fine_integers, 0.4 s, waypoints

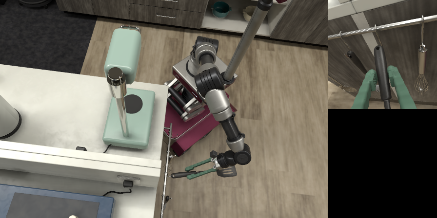R 517 442 219, 74 -34 -58, -49 -86 -12, 20. Camera 844 520 1412, -33 -31 -89, -78 63 7
51736,44208,21931,25734,-7695,13676,1992

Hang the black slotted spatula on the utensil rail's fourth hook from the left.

52315,43916,17251,21989,-6130,18156,0
